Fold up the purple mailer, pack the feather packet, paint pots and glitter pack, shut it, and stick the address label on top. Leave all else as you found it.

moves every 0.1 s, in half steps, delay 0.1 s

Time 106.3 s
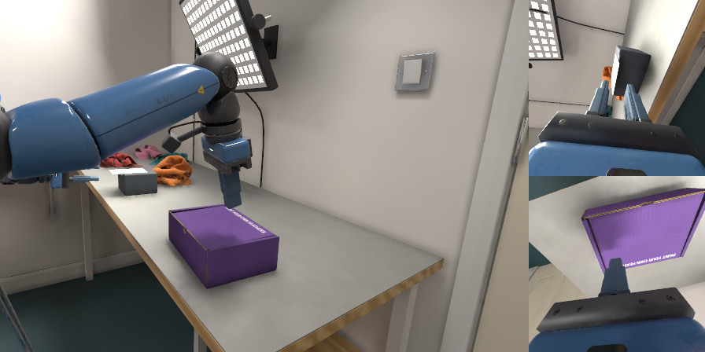C512 R485546389515596522444490582000e426513318 L360561503582507557494600496030e346513412

L537500526
L535500525498498499500
L526500520
L519500512500500500500
L510500506
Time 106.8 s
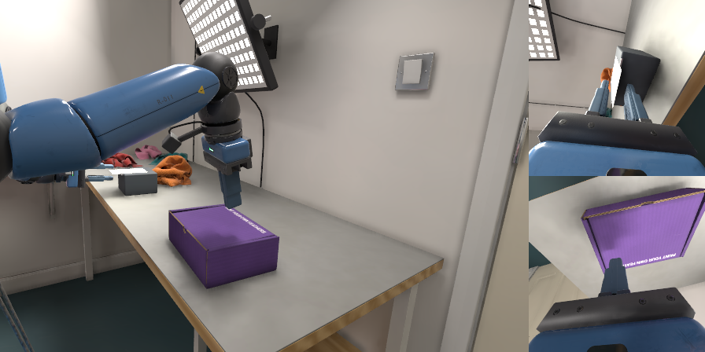C512 R485546389515596522444490582000e426513318 L369561509582507557494600495030e347513414

hold
hold
L500498500500500500470
hold
hold
hold
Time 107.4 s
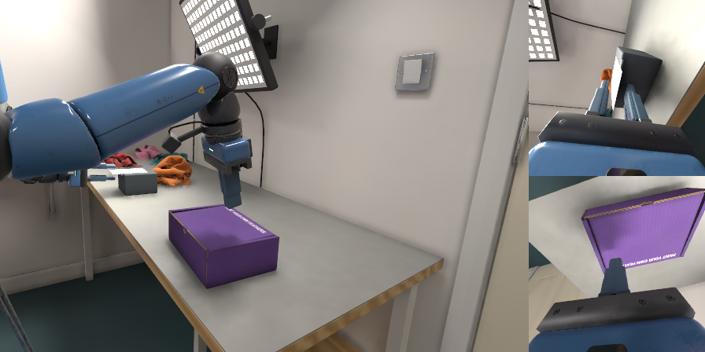C512 R485546389515596522444490582000e426513318 L370561510582507557494600495030e348513415

hold
hold
hold
hold
hold
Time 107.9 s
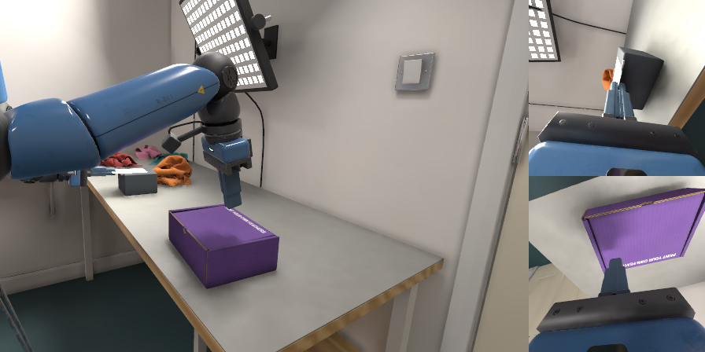C512 R485546389515596522444490582000e426513318 L370560510582507557495600496000e348512415

hold
L495504496
L492504494
L488504493499502502500
L482496486
R498498499 L472464473
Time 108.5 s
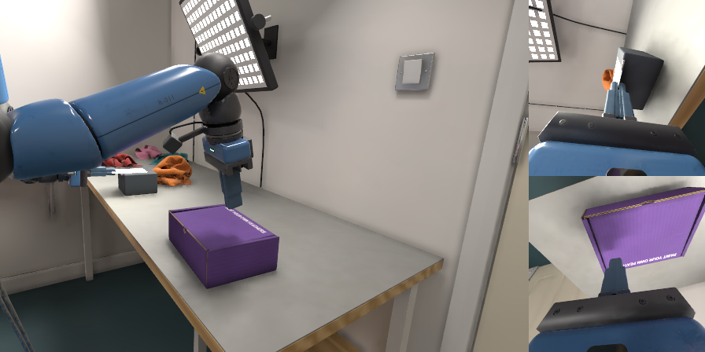C512 R485546389515597521444490583000e427513318 L369560510582507557495600496000e347513414

L473430465
L516436450500504500500
L562462439500510500500
L589482437500520500500
L597492438500530500500
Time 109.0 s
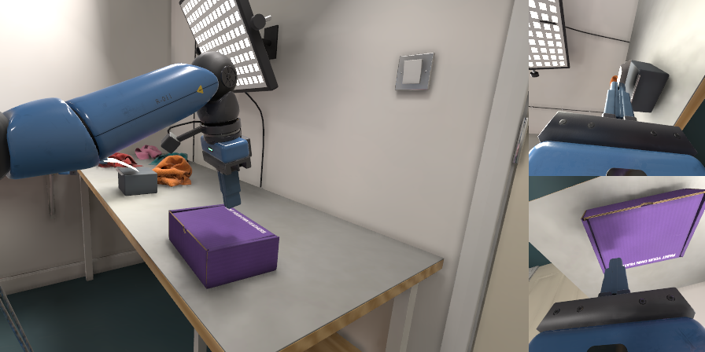C512 R485546389515596522444490582000e426513318 L374548497585508552493600496000e355515397

L597498438500538500500
L595498438500542500500
L595496438502542501500
L595496438501540503500
L595498438499540502500
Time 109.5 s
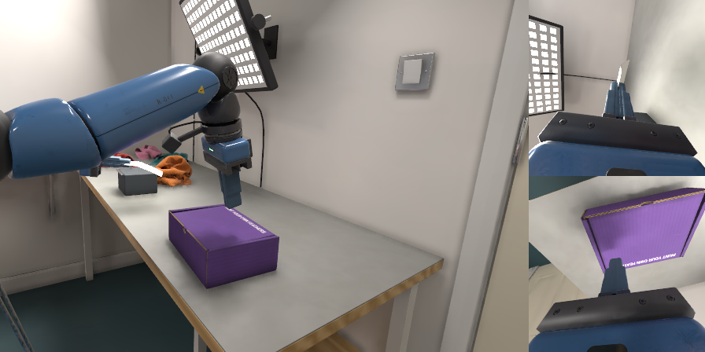C512 R485546389515596522444490582000e426513318 L400547480598509519491600499000e356515394

L595498438500542500500
L594496440502542501500
L594496440501540503500
L594498440499540502500
L594498441500540500500
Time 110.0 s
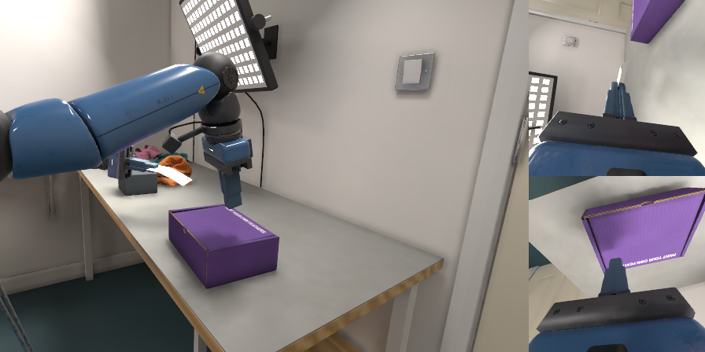C512 R485546389515596522444490582000e426513318 L427546462598511481489599503000e357515399

L592498441500538500500
L592496441501538503500
L591496442501538503500
L588498439499538502500
L578502426499540502500
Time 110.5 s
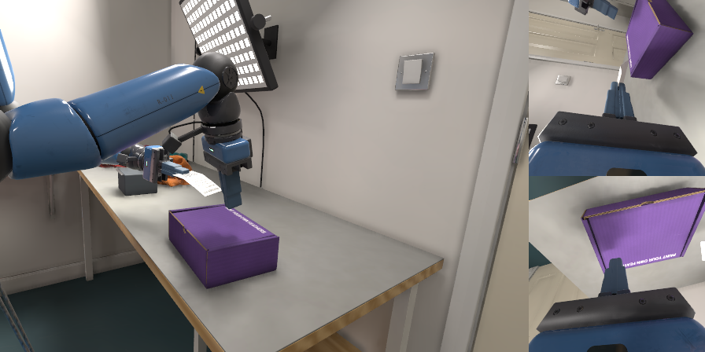C512 R485546389515596522444490582000e426513318 L452545446584512448490599507000e366513412

L565504417502540501500
L550508406502538501500
L537510401499538502500
L524508415499532502500
L516504440500522500500
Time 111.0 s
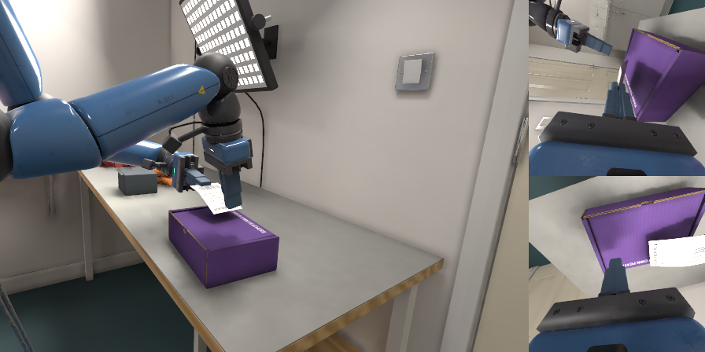C512 R485546389515596522444490582000e427513318 L466547422560513421492599510000e378510416

L509502469500512500500
hold
hold
hold
R485508520495500507500 L499512502
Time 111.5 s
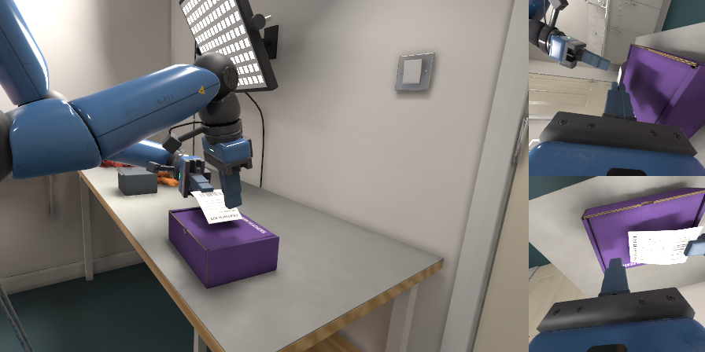C512 R485546389515596522444490582000e426513318 L468548416554513417492599511000e380509416

R474518541489500515500 L499526502
R471526549488500519500 L498530504502500501500
R473532545488500519500 L498530504
R481544529489500517500 L498530504
R491550511490500518500 L497526503
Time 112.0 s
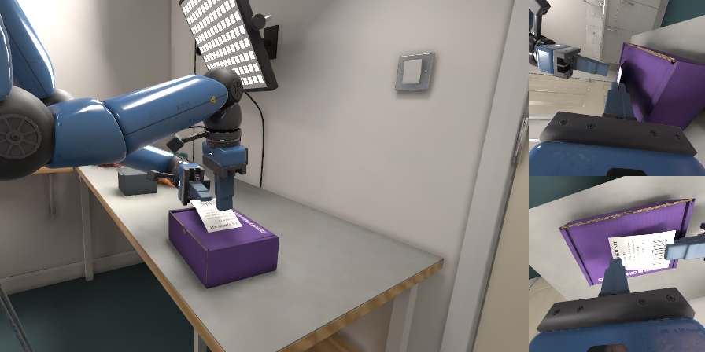C512 R479552399503599513446490583000e431510328 L467554416554514417492599512000e383508418

R497538501 L497516501
R501522498
R500516500500498500500
R500514500 L498498499500500500512
R500510500500500500500 L498496499
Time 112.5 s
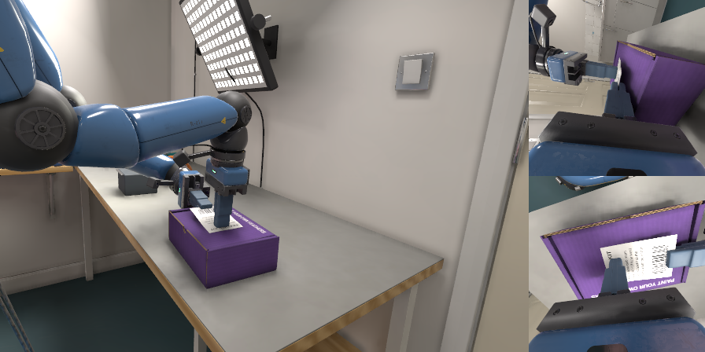C512 R478561400494599508446490583000e434509331 L467558417554514417492599512000e385506421

L498496499
hold
L498498504
L494496510
L488494519
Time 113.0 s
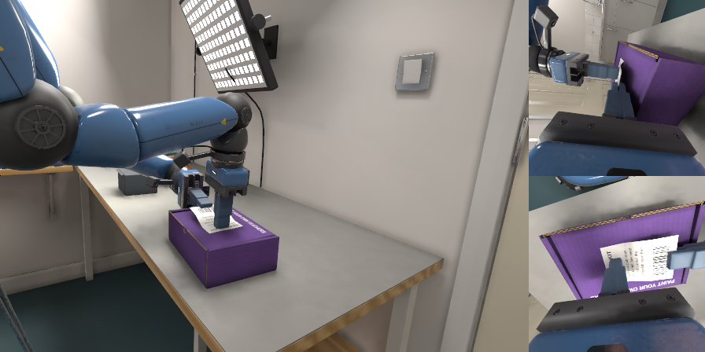C512 R478561400494599509446490583000e434509331 L467557417554514417492599512000e385507420

L483494525
R502506494 L479490530500500500500
R498490499501500498500 L474484541500494500500
R492474508502500496528 L464478555499486502500
R484474522497500497500 L459474561500482500500
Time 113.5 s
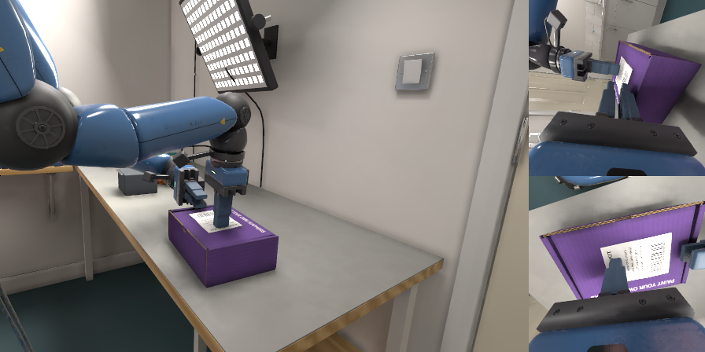C512 R478561401495599509446490583000e434509331 L462555424556514418492599512012e381507422

R477484534493500497500 L461474557500484500500
R475492539491500496500 L477484536498490499500
R475498539491500496500
R481512529493500497500 L500500500
R488524519493500497500
